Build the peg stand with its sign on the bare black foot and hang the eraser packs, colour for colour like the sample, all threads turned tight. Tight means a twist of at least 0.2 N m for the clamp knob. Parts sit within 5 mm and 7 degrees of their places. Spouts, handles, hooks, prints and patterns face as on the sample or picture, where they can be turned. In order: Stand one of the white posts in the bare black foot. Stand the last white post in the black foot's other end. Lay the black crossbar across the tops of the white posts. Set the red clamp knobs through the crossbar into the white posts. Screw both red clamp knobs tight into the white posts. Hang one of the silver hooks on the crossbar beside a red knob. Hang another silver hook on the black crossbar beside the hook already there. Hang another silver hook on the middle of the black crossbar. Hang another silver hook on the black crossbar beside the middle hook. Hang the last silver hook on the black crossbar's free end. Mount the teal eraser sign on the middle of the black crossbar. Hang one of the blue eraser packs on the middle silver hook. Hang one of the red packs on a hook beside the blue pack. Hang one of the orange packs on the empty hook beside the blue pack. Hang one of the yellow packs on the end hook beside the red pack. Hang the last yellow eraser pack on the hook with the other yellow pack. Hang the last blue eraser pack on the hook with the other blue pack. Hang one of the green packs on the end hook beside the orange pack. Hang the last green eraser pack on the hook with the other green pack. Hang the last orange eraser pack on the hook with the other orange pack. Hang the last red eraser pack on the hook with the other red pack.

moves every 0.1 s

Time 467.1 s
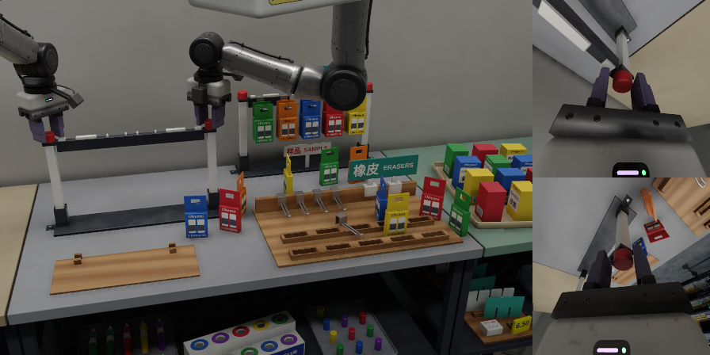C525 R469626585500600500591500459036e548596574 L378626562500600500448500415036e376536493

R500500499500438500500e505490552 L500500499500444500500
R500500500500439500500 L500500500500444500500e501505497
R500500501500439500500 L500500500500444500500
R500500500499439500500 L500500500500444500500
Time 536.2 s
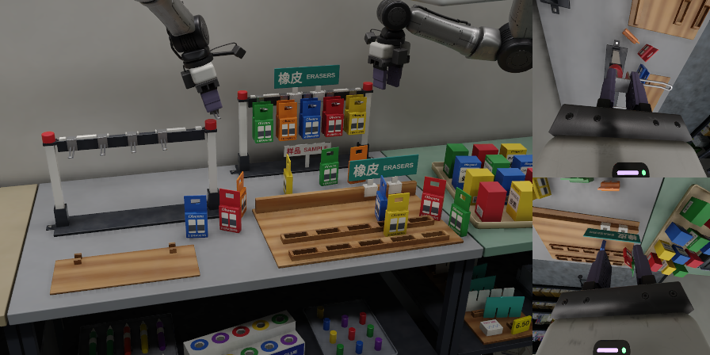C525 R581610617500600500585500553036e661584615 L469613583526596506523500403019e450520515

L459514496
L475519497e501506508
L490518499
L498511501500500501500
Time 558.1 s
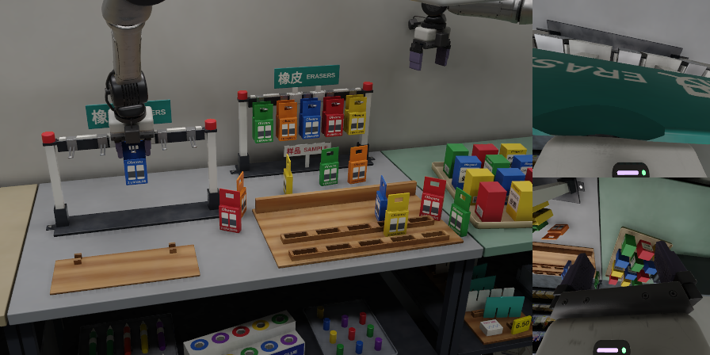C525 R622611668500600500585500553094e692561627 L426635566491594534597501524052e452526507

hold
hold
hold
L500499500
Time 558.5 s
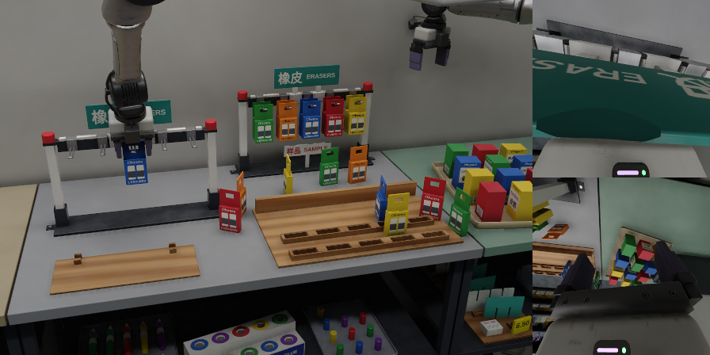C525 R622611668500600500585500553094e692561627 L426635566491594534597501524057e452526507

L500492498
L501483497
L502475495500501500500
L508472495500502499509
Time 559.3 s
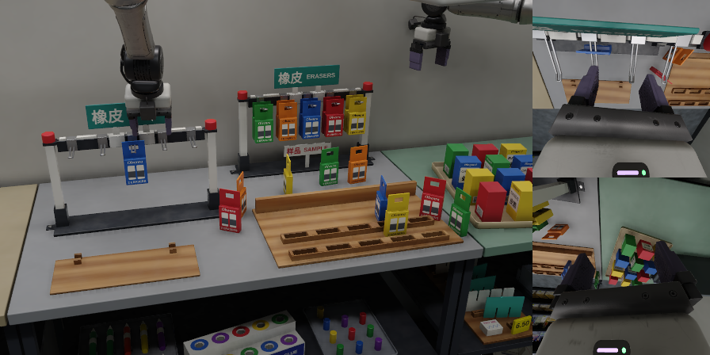C525 R622611668500600500585500553094e692561627 L438620562496594534599501511064e452515492

L559502494500517500500
L558507494500517499500
L556515494500517499500
L552523495500516500500e498515516
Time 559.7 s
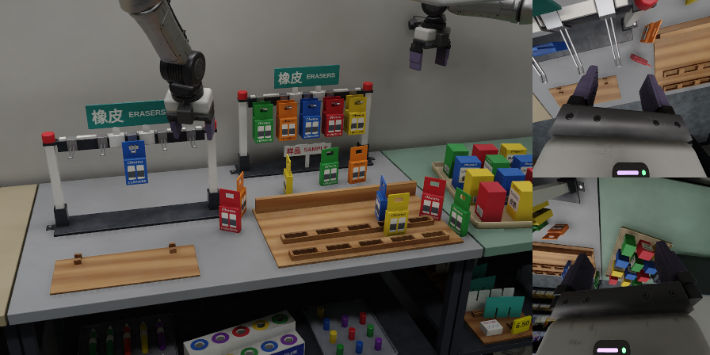C525 R622611668500600500585500553094e692561627 L466623559506594534598500483066e453517491

L543535495500513500500e499524522
L532544497500510500500
L520550497499506499500
L511547499500503500500
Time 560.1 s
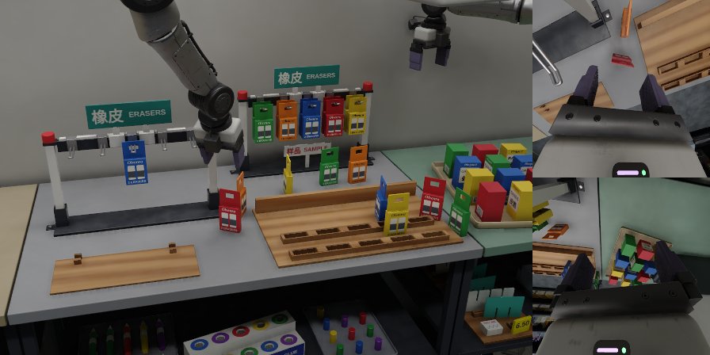C525 R622611668500600500585500553094e692561628 L480640557511594532595500468066e454530500

L505537499500501500500
L502525498
L499512500
hold
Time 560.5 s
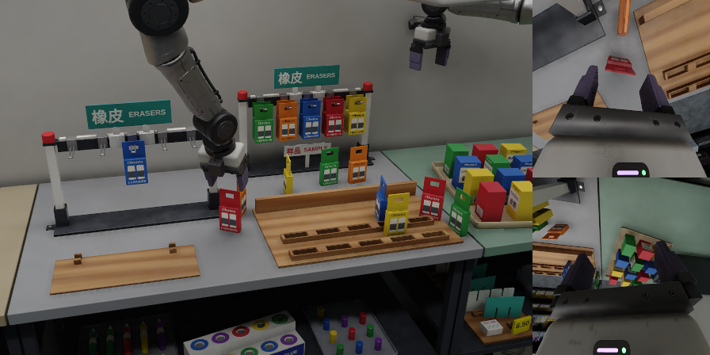C525 R622611668500600500585500553094e692561628 L481652557511594532594500467066e456539504

hold
L500506500
L500513500
L500518500
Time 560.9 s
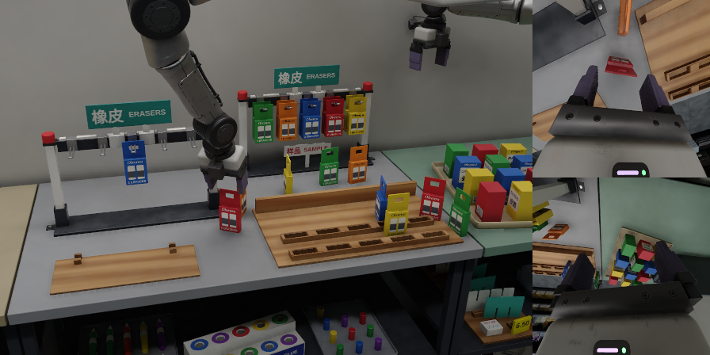C525 R622611668500600500585500553094e692561627 L481654557511594532594500467066e457541505

L500520500
L500519500
L500515500
L500508499
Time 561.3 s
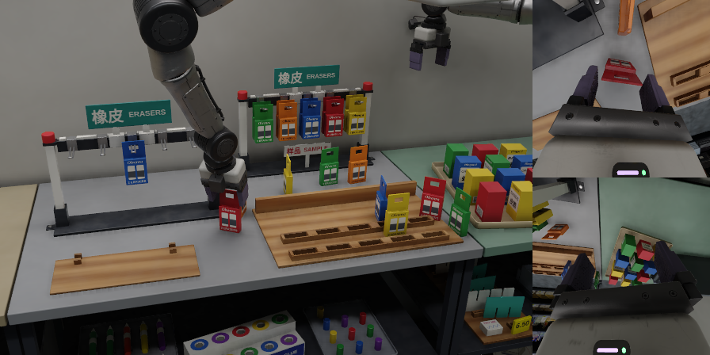C525 R622611668500600500585500553094e692561627 L481662557512594532594500467066e460546507

hold
L500500500
L500500500500500500483
hold
L500500500
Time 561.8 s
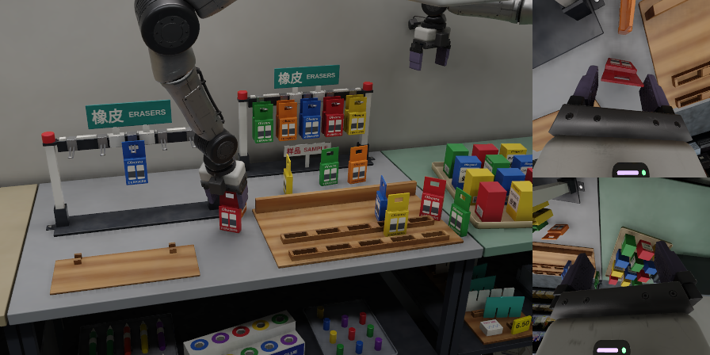C525 R622611668500600500585500553094e692561627 L481663557511594532594500467061e460547507

hold
hold
hold
L500499500
L500493500500500500495
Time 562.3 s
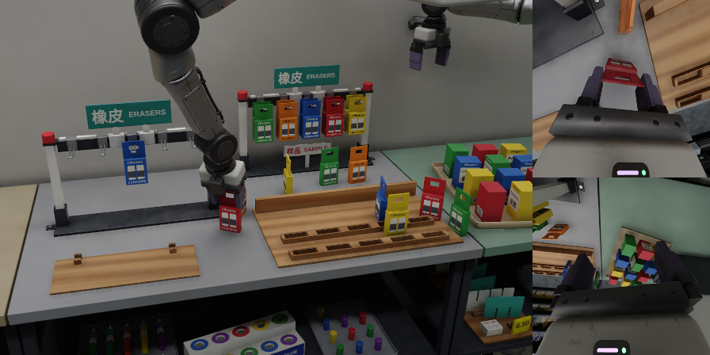C525 R622611668500600500585500553094e692561627 L481662557511594532594500467052e460547507

L499485500
L495477499500498500500
L490472497500495500500
L479470493500490500500
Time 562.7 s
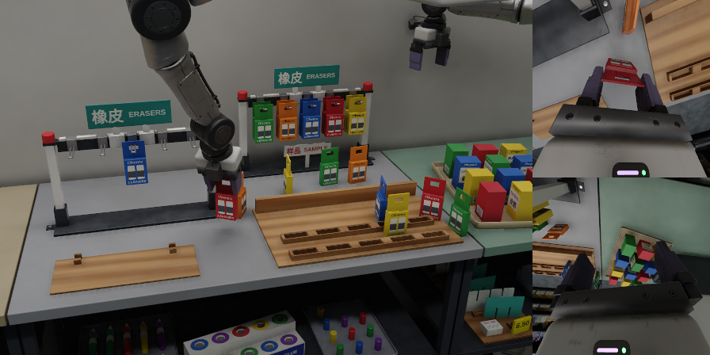C525 R622611668500600500585500553094e692561627 L478652556510594533596500472052e457540504

L469470491500485500500
L464473490500482500500
L463476490500482500500
L463478490500482500500
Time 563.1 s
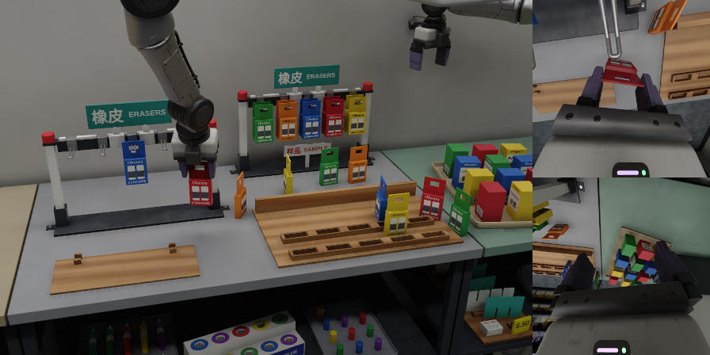C525 R622611668500600500585500553094e692561627 L463641552501594534600500498052e455529495

L462479491500482500500
L463480497501482500500
L465481502501484500500
L476488509500490500500
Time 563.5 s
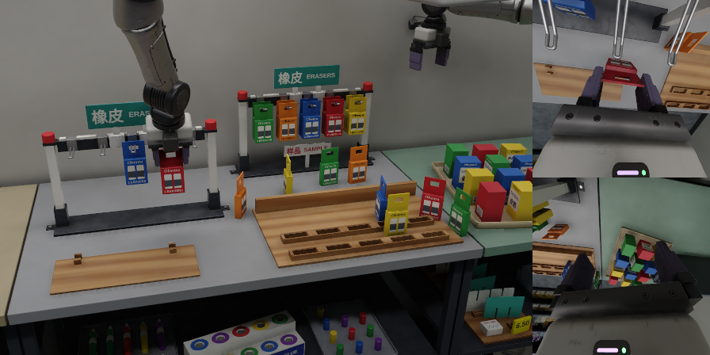C525 R622611668500600500585500553094e692561627 L448633551493594534598500522052e454522490

L487495512499496501500e497498509
L496499510500499500500
hold
L500500499500500500500
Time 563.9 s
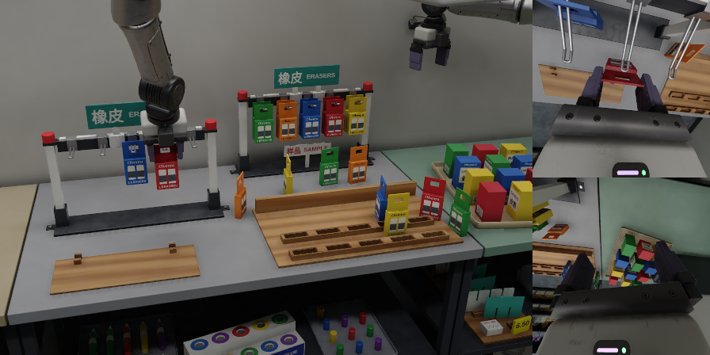C525 R622611668500600500585500553094e692561627 L446632554492594533597500524052e453521492

hold
hold
L499501505
L498503511
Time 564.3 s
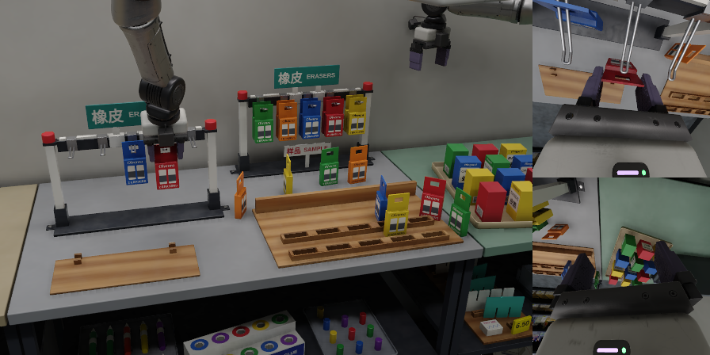C525 R622611668500600500585500553094e692561627 L446633555492594533597500524052e453522493

L497504514
L496503514
L496502515
L496502517
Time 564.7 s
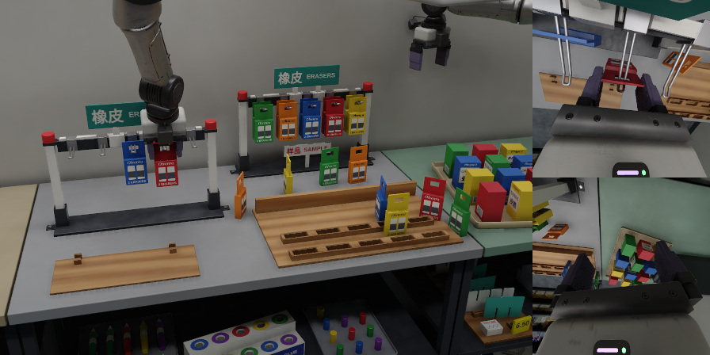C525 R622611668500600500585500553094e692561627 L445634561492594533597500524052e453524498

L495501519
L495501519
L496502516
L497503511
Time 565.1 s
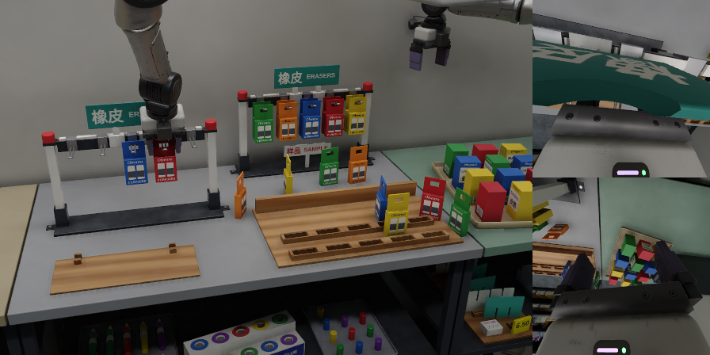C525 R622611668500600500585500553094e692561627 L443635569492594533597500524052e452526504

L499502506
hold
L500500500
hold
L500500500501500500510
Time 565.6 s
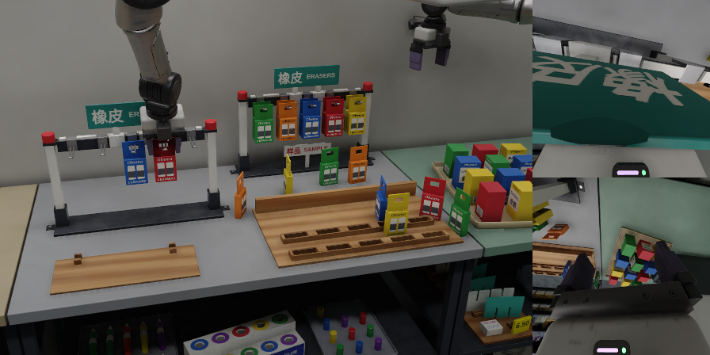C525 R622611668500600500585500553094e692561627 L443635570492594533597500524052e452527505

L500500500501500500505
hold
hold
hold
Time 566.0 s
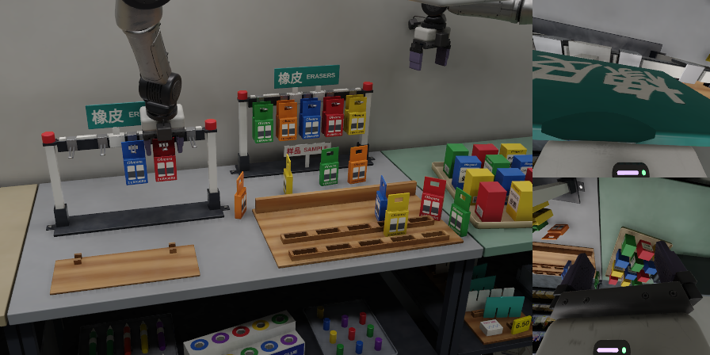C525 R622611668500600500585500553094e692561627 L443635570492594534597500524062e452527505

hold
hold
hold
hold
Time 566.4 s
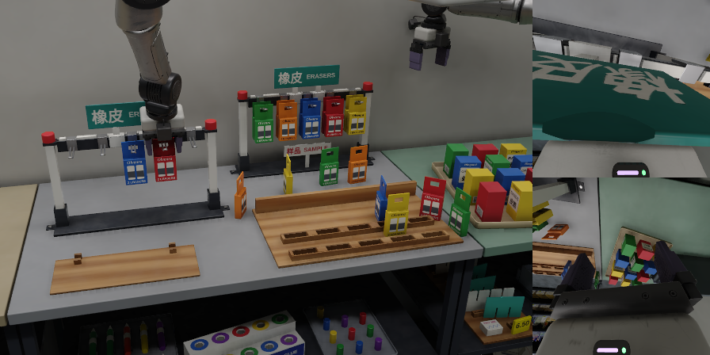C525 R622611668500600500585500553094e692561627 L443635570492594534597500524057e452527505

hold
L500499499
L500493498
L501485497
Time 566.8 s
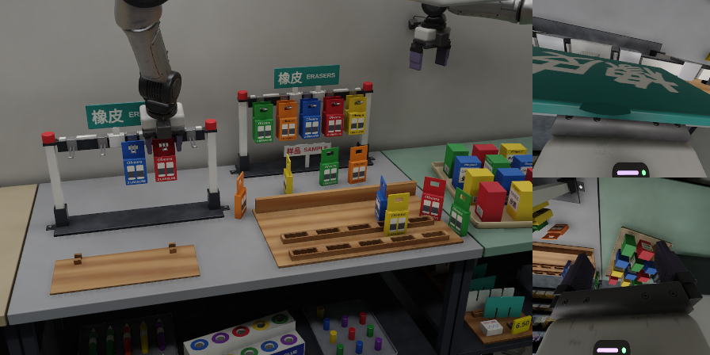C525 R622611668500600500585500553094e692561627 L443633569492594534597500524057e452526504

L501478497
L504474496499499500509
L514470499499492500500
L526470502500483500500
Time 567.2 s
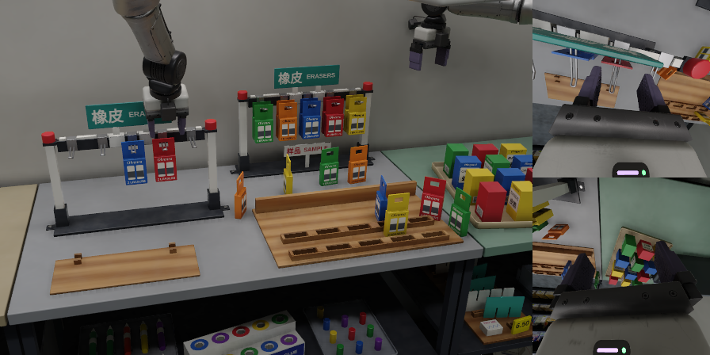C525 R622611668500600500585500553094e692561627 L447621568489594532595500531057e452520497

L539480506500474500500
L546491510500468500500
L551501514500465500500
L552508514501463500500
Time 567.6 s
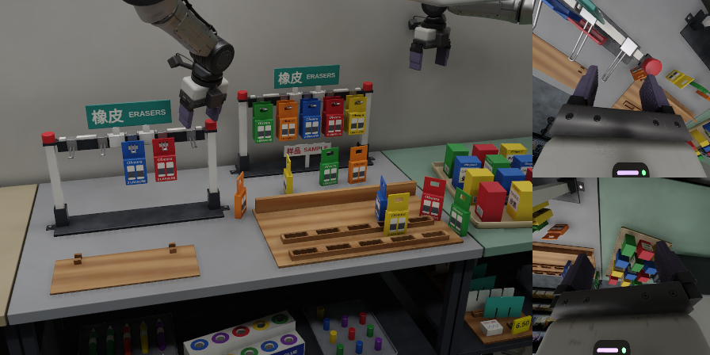C525 R622611668500600500585500553094e692561627 L466618573475594524571500571066e453525499

L551519513501464500500
L547531511500467500500
L539543509500473499500
L530550507500479499500e521544530
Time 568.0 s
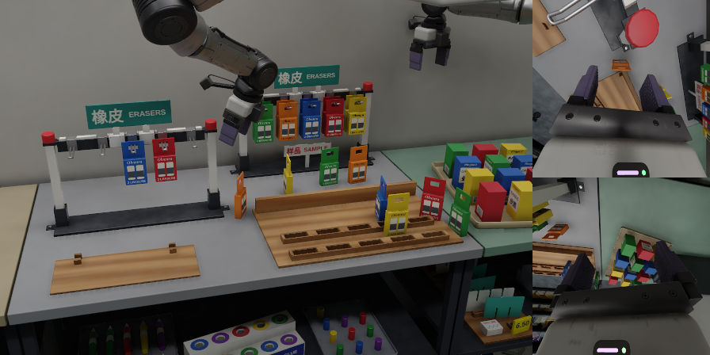C525 R622611669500600500585500553094e692561627 L485633577468594512533500594066e458544514

L518550503500487500500e520535523
L509545502500493500500e518527516
L504534500e513519509
L501522500
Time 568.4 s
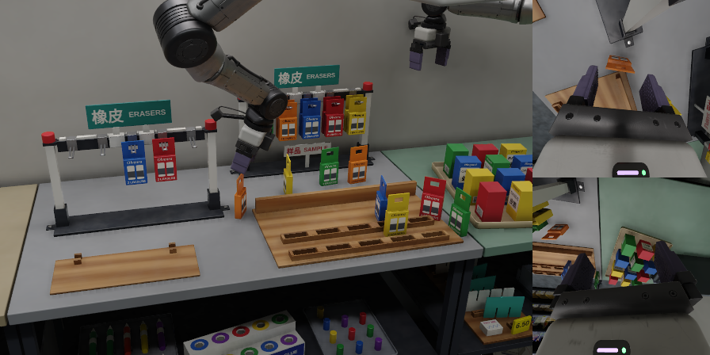C525 R622611668500600500585500553094e692561627 L489650578467594508524500597066e465556521

L500511500
hold
hold
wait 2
L500506500
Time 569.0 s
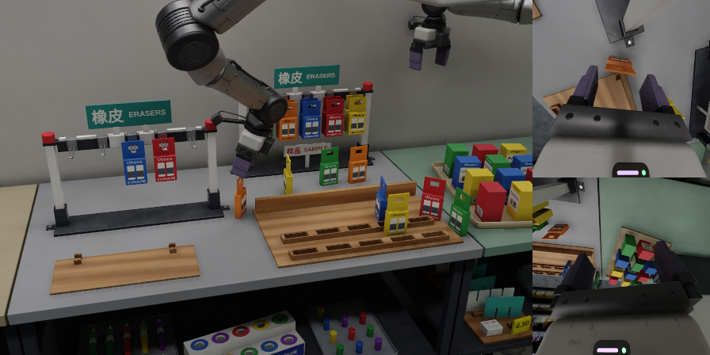C525 R622611668500600500585500553094e692561627 L489652578467594508524500597066e466558522

L500513499
L500518499
L500520500
L500519500
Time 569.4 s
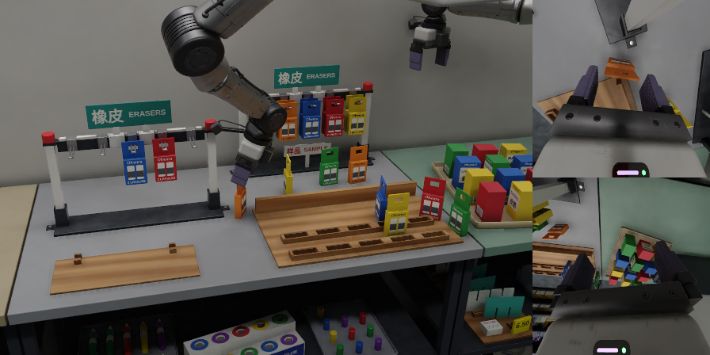C525 R622611668500600500585500553094e692561627 L488659578467594508524500597066e469561523

L500515500
L500508500
hold
hold
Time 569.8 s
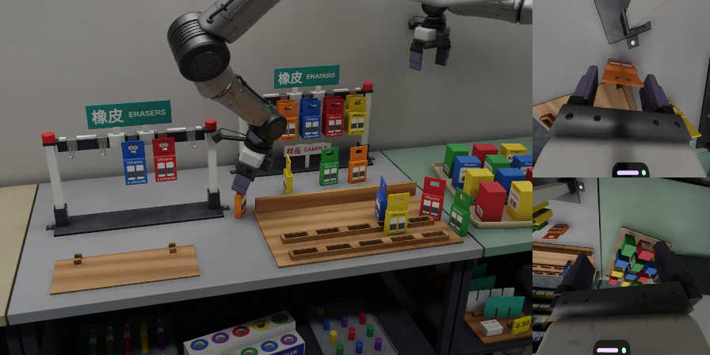C525 R622611668500600500585500553094e692561627 L489663578467594508524500597066e471564524

L500500500500500500483
hold
hold
hold
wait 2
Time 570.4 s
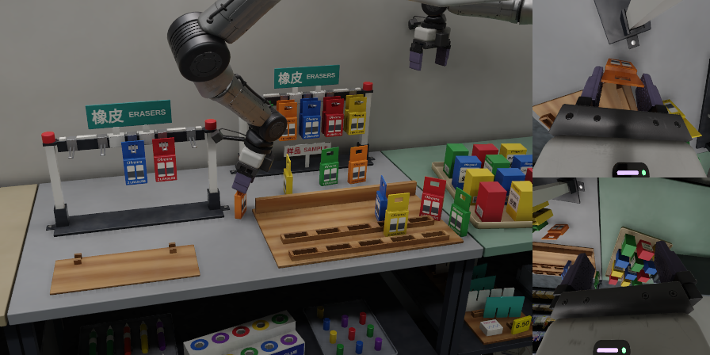C525 R622611668500600500585500553094e692561627 L489663578467594508524500597052e471564524

hold
Le503504494
L500500500500500500495e508510485
Le512514480
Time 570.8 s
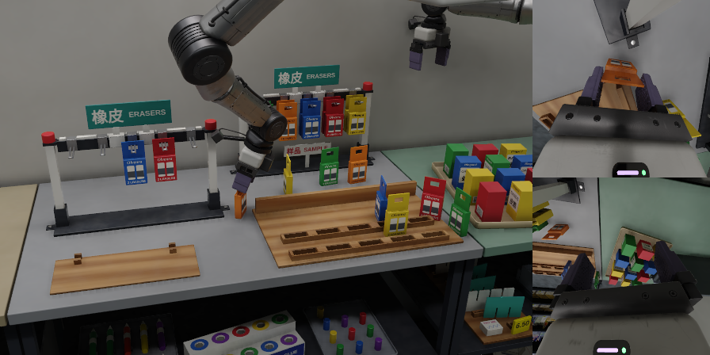C525 R622611668500600500585500553094e692561627 L489663578467594508524500597052e473566521

Le514515479
Le516515480
Le517516481
Le519516482
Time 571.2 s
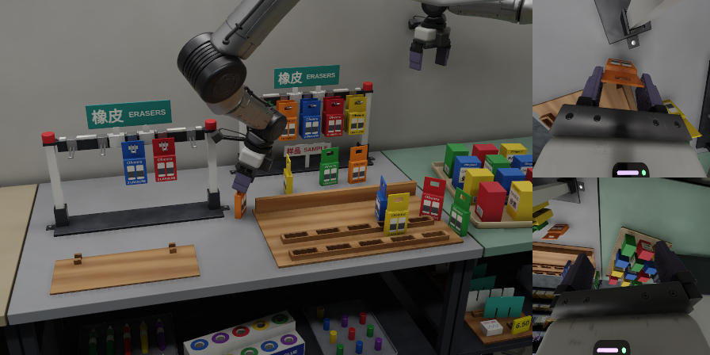C525 R622611668500600500585500553094e692561627 L489663578467594508524500597052e479572512

Le520516482
Le522515484
Le523515485
Le525515486
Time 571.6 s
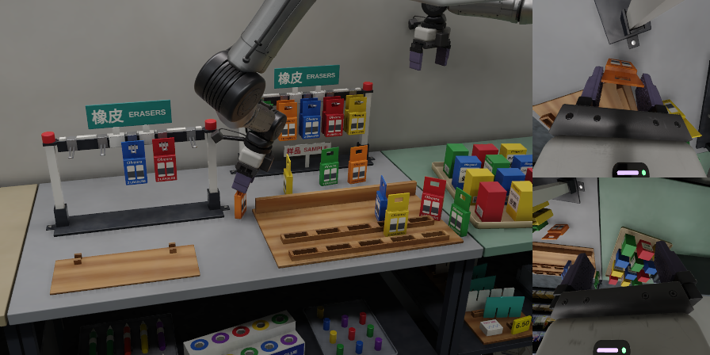C525 R622611668500600500585500553094e692561627 L489663578467594508524500597052e488578505

Le527516487
Le529516489
Le530515491
Le532514493
